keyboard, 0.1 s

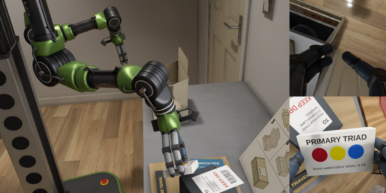R 51 496 533, 19 77 -61, -27 -56 -79, 106, tips 0 -62 146, 12 61 147, -12 61 147. L -154 492 1327, 16 98 -14, -23 17 96, 14, tips 0 16 146, 12 -15 147, -12 -16 147. Base. Camera 1423, -4 47 88, 100 9 0

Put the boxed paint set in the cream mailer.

R> a3 f1 w11 k1 q4 j1 x15 L> x1
